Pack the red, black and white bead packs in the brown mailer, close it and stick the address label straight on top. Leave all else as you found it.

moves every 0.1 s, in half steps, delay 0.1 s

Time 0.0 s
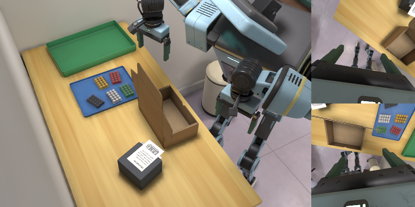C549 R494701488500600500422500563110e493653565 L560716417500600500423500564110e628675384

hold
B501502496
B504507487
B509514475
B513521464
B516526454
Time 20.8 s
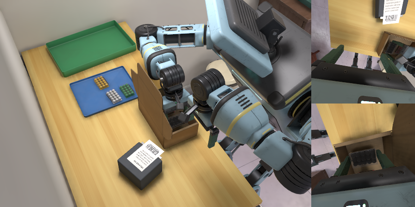C549 R516760447509598481411500454075e488719531 L532716408500600500454500589110e582675350

R500554503
R499536502
R500518500500500500513
R500506500
hold
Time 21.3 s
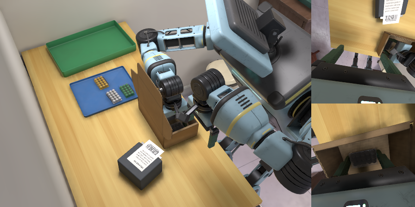C549 R516770448509598481411500454087e489724532 L532716408500600500454500589110e582675350

hold
hold
hold
R500454500
R500410503
R499402517e494442510
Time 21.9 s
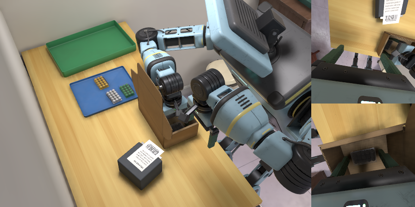C549 R516760448509598481411499454088e488719532 L532716408500600500454500589110e582675350

R494416537503500500494
R487438565503498500500
R480460588502498501495
R474472599503498503500
R471476599504498501495
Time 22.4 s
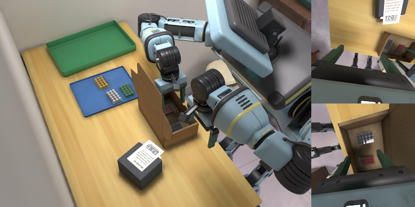C549 R511745467508598483412499453078e491711550 L532716408500600500454500589110e582675350

R465478596504498501500
R456482594504498501495
R451486592504498501500e551486583
R443488588506498502494
R436492582505498504500
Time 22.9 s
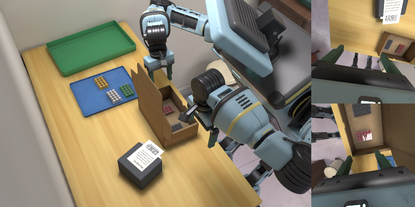C549 R498740493507599487413499451062e504708574 L532716408500600500454500589110e582674350

R428500575505498504495
R416506565505498504500
R409512551507498504500
R403522530509498505500
R400530509509496505500
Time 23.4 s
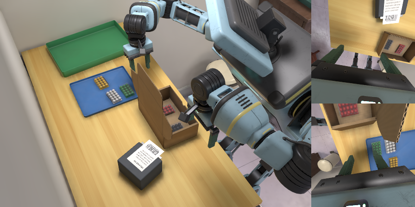C549 R475742508504600492414500450057e507709578 L532716408500600500454500589110e582674350

R402534485508496506500e458508448
R406538465508496506500e452508436
R414538450508496506500e448512422
R426536442508498506500e454510421
R456524460505498504500
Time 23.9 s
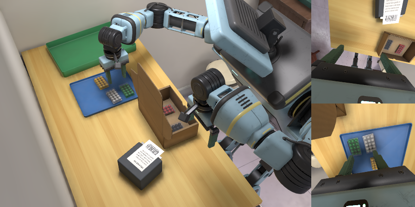C549 R451752499501600499416500446057e496712561 L532716408500600500454500589110e582675350

hold
hold
hold
R500502497
hold
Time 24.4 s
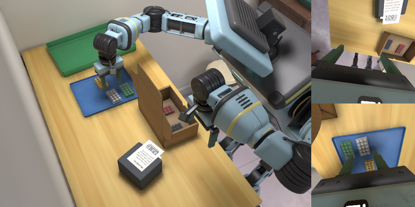C549 R449753497500600500416500446057e495712559 L532716408500600500454500589110e582675350

R500502497
hold
R498500499
R498500499
hold
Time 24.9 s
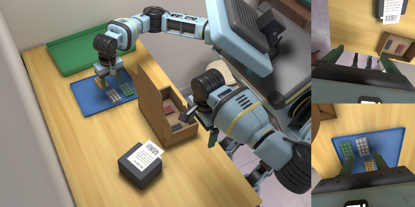C549 R449753496500600500416500446057e494712558 L532716408500600500454500589110e582675350

hold
R501536496500496500500
R502570494500494500500
R503580497
R501568498500498500500
R500544500
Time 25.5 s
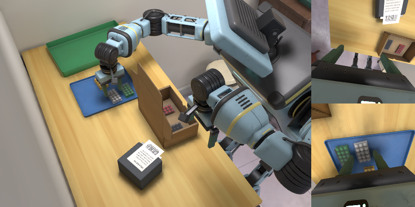C549 R450767495500600500417500444057e495718558 L532716408500600500454500589110e582675350

R500520500
R500508500
hold
hold
R500498500500500500480
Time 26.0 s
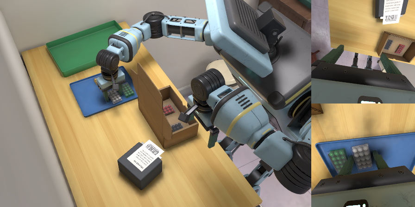C549 R450772495500600500418500443057e495720558 L532716408500600500454500589110e582675350

hold
hold
R500500500
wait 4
R500498503
hold
hold
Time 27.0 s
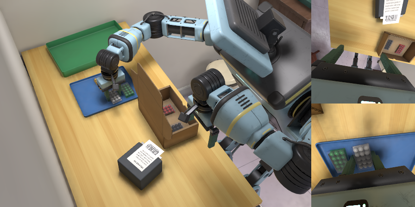C549 R450771496500600500418500443045e495719559 L532716408500600500454500589110e582675350

hold
R502462501
R503428505500504500500e501466508
R512422523500516500500e509466523
R523436541500528500500
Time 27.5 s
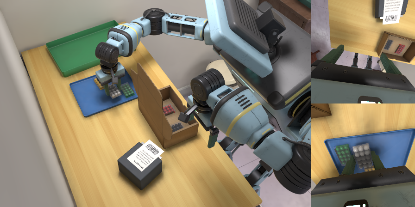C549 R451759498500600500415500448045e496714561 L532716408500600500454500589110e582675350

R529450546500534500500
R534456540501536498500
R538460532501538498500
R540462524500538497500
R544464516500536497500
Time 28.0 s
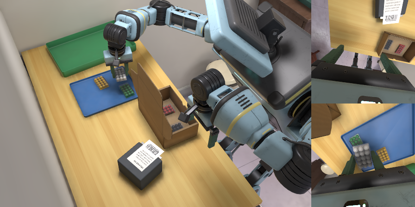C549 R460747508500600500402500480045e502711571 L532716408500600500454500589110e582675350

R546466508500536500500
R548470502500536500500
R549472497501536498500
R549474489500536497500
R550478485500536497500
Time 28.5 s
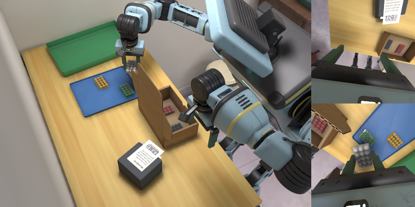C549 R473738509499600500401499515045e505708576 L532716408500600500454500589110e582675350

R549482479501538498500
R549486473500538500500e495486493
R550490469500536500500
R550494463500536497500
R548498459500536497500
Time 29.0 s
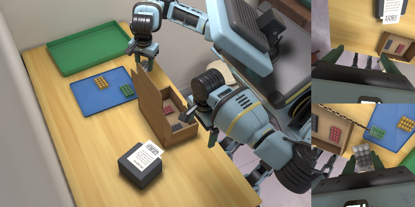C549 R487735501500600500412500548045e503706573 L532716408500600500454500589110e582674350

R546502455500538500500
R543508450500538500500
R541512446501536498500
R539518442501536498500
R535524438500538500500
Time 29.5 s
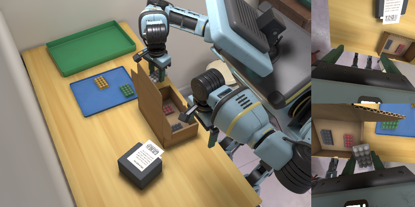C549 R499738487500600501434499575045e496706561 L532716408500600500454500589110e582674350

R531532432500538500500e471500438
R527532434498534499500
R517520459498522499500
hold
hold
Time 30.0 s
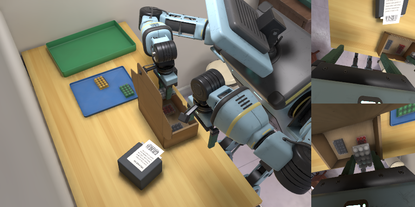C549 R505744475500600500454500589045e491707549 L532716408500600500454500589110e582674350

hold
R500530497
R500560497
R500570497
R500568497499500502500
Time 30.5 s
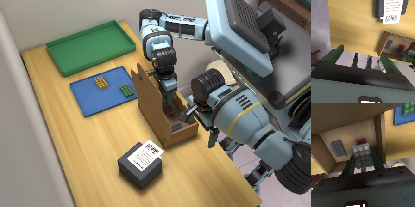C549 R505754474501600500454500589045e491712550 L532716408500600500454500589110e582675350

R501564498
R501554498
R498536499
R498518499500500500513
R500506500
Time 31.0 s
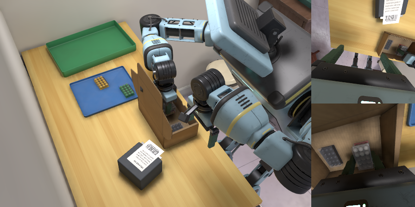C549 R505766474500600500454500589046e492718550 L532716408500600500454500589110e582674350

hold
hold
hold
hold
R500458500e496474499
R500416500500500500488e494454492
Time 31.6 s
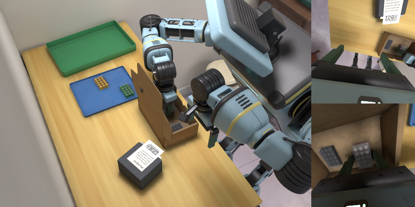C549 R505763474500600500454500589058e492716550 L532716408500600500454500589110e582675350

R501398498e493450489
R501400498500500500479e495452488
R500402500e498440493
R500408500e501434493
R500444500e501456496
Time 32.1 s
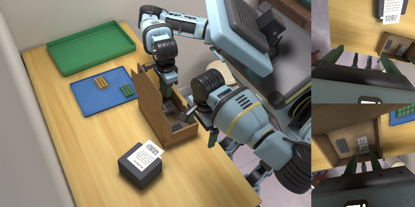C549 R505736474500600500454500589037e491700548 L532716408500600500454500589110e582675350

R500482500e501486498
hold
R500502500
hold
hold
B498498500
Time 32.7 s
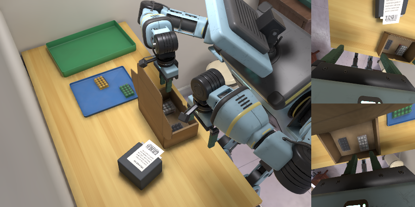C549 R506733474500600500454500589037e491699548 L532716408500600500454500589110e582675350

B493494500
B487488500
B480481499
B474475499
B469471499
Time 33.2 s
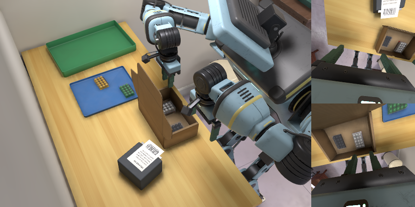C549 R509734485500600500454500589037e495699559 L536716418501600500454500589110e586675361

B466469499
B464467499
B463466499
B464466499
B466468499
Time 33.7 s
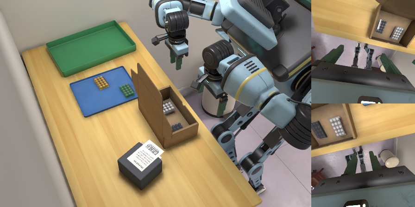C549 R519733511500600500455500589037e505699584 L545716444500600500454500589110e595675387

B470472499
B474477500
B480482500
B486487500
B493493499
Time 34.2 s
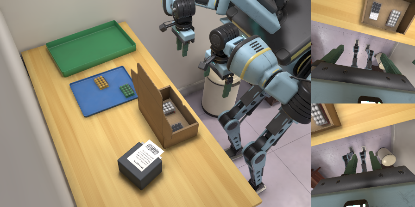C549 R525733528500600500455500589037e511699601 L551716462500600500455500589110e601675403

hold
hold
hold
hold
hold
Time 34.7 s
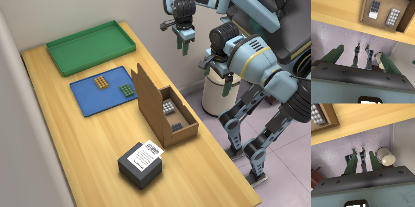C549 R525733528500600500455500589037e511699602 L551716462500600500455500589110e601675404

hold
hold
R479494485498486499500 L482496482504486501490
R459486471496470499500 L463492463507470504480
R452482464494466498500e496484480 L455494451510466503500e508506491
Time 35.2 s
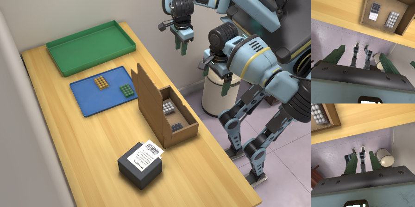C549 R521732525501600499446501584037e510699600 L547715458499600503445497584090e602676403

R452482464493466499500e499476483 L456492450510466503491
R452480467493466499500 L459490447510466503500
R452478467493466499500 L461492443512466502490
R450478466494466500500 L461494441512466502500
R450478466493466502500 L461494441512466502491
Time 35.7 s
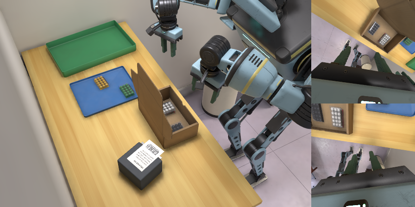C549 R508726515504600494422507562037e509696592 L536713443495599512421488561071e604678399

R451478468493466502500 L463494439510466501500
R451478468493466502500 L464494440511466499491
R451478468493466502500 L466498442511466499500
R453480468493466502500e499488465 L467500443511468499491
R455482470492466503500e500484469 L469502447513468498500
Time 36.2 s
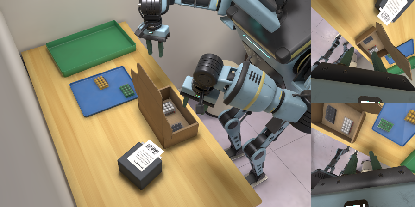C549 R494720506506599489406509533037e508694582 L526712426490597521406484531044e604681398

R457482471492466503500e500492466 L471504451513468498494
R458484472492466503500e500496463 L472508455513468498500
R460486473492466503500e501494464 L474510460514466496500
R462488473492468503500 L476512466514466496500
R464490475490468505500 L476514472514468496500
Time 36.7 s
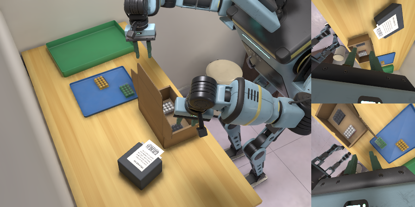C549 R483716498509598484400509500037e508692572 L519714414485594530401485498038e601684399

R465492476490466505500 L478520479514470493500
R470496477492466506500 L480524486514470493497
R473500477492468506500 L482528493515468495497
R476502479490468505500 L486532501515468495500
R479506482490468505500 L488534511515470492500e505514494
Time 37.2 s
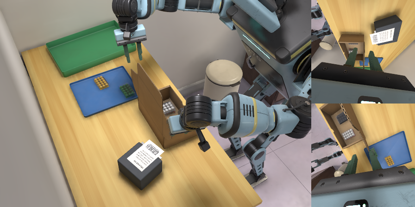C549 R475716492511597479405504468037e510691562 L513721411480590538406493467035e599689399

R483510483492470506500 L490536518515472492500
R489506491495480506500 L494524513510482495500
hold
R500500500500500500500
hold
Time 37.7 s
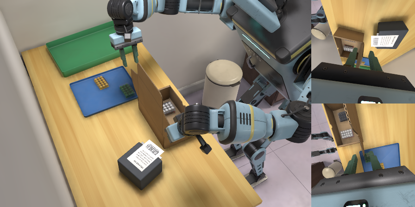C549 R473717489512597477411500454037e510692560 L512726414479588542411500454035e600691398

hold
hold
hold
R504518495500500500497 L494512510500500500497
R508536491500500500492 L489526519500500500493
R506544490 L489534519
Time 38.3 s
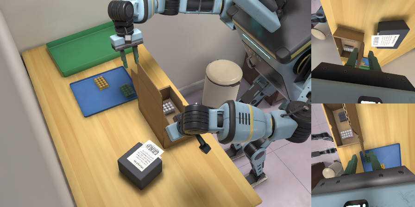C549 R474721488512597477411500454037e510694560 L511729416479588542411500455028e599693398

R506540490500500500488 L490530515500500500496
R506540490e498516509 L493530515
R505536491 L493528515
R501522496 L495518509
hold
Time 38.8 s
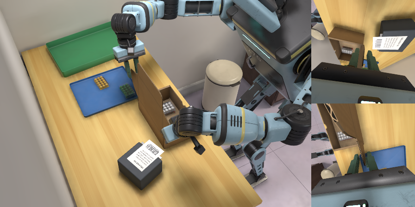C549 R475731486512597477411500454025e509699561 L509736420479588542411500455024e597696399

hold
R503498500500500500476 L503500500500500500476
hold
R500500500 L500500500
hold
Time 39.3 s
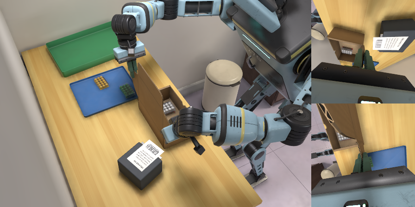C549 R475730486512597477411500454003e509699562 L509736420479588542411500454003e598696398

hold
hold
R506500502500516500500 L505500504500484500500
R509500505500532500500 L512500508500470500500
R512500505500536500500 L517498511499464502500
R513502503500536497500 L515498513500464500500
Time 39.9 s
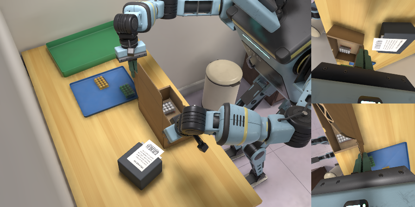C549 R477730486508597475405499468002e508700566 L511736421473588538419500442002e604695394

R514502502500536497500 L514500512500464500500
R514502502501536498500 L511500512502464501500e529478488
R514502502501536498500 L511500515502464501500e523480491
R513502500501536498500 L510498516500464500500e518484494
R514502499501536498500 L508498515500464500500e515480497
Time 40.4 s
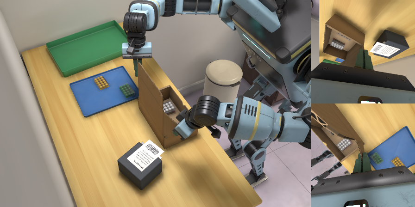C549 R480730487499596474400499502002e507701571 L514736424461588527444500417002e612690391

R514502496501536498500 L507498516500466500500
R514502496501534498500 L507498516500466500500
R514502496501534498500 L506498518500464500500
R515502495500536500500 L504500520500464503500
R515504495500536500500e502488501 L504500520499464504500
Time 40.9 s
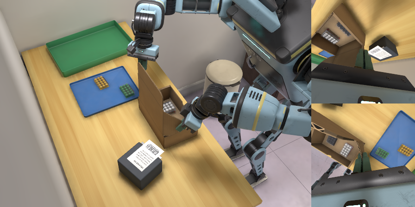C549 R484730486489596475407499536002e507700573 L516736429454588512475500403002e613685392

R515504495500534500500e501490496 L504500520499466504500
R515504495499534502500e501496496 L502500520499466504500e490474515
R516504493497534503500 L500500521499466504500e484474518
R518506494497534503500 L500502521499466507500e480478520
R518506494495534503500 L502504520498466509500
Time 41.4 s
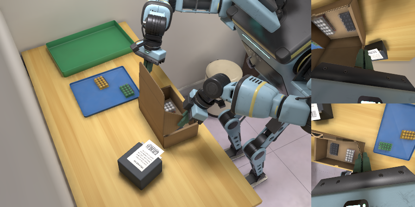C549 R488731485478595478424498565002e507698572 L517737434449586494509498400002e610679396

R518508494493532505500 L502504520498466509500
R518510494492532509500 L500506521498468512500
R521512494490530512500 L502510520497470516500
R521516497488526514500 L504512520494472519500
R521518500486522517500 L506514518495476522500e473496522
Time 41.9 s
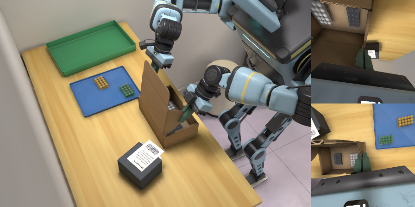C549 R492732484462590479448498586002e507698572 L518739439443578475539499408002e603676401

R521522503485518521500 L505518515492484525500
R523526504485512524500 L508522512489490528500
R523530507485506527500 L511524509487494528500
R521534510487500528500e500516513 L509526508484500528500
R518536510489496528500 L508526506484502528500
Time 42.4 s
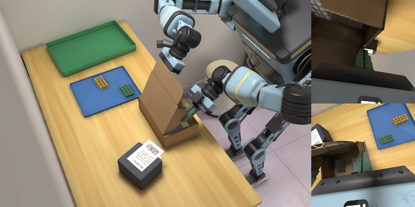C549 R498737485438573470459503591002e507702576 L521744442428557460550503413002e596681404

R516534509491496526500 L507526504484502525500e471532512
R510526506495498515500 L505516504490502515500e482518509
Le495504503
hold
hold
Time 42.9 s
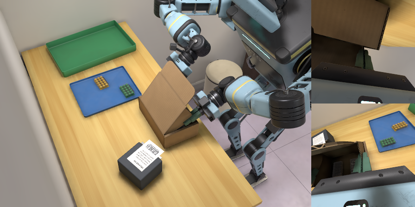C549 R501741487428559464457503590002e507706577 L522748443419540457549503413002e592686406

R500500500500500500500
hold
hold
hold
R500500500500500500500
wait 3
R500500500500500500518
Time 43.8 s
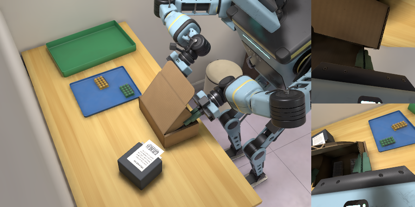C549 R501741487428559464457503590002e507706577 L522748443419541457548503413002e592686406

hold
hold
L498500499497500500500
R506496502
R531480513501500496500
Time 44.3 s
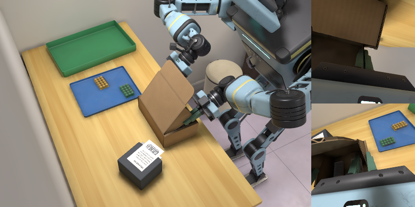C549 R502740488428560464457503590020e507706577 L522749443419541458548503412002e593685406

R556464521501502493506
R558458518495510485500
R552458510488518477505e504472477
R543462502489522472500e505454475
R538464498489522472505e509440484 Le497502503
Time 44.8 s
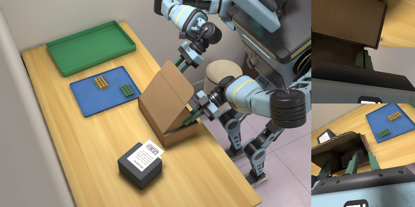C549 R515730491435569468469514594032e507698573 L522749443419541458548502412002e593686406

R533464499489522472500e513436488
R528464498489524472506e512444492
R525466495489524472500e514448493
R522466493491524474507e512458492
R515464492494524474500
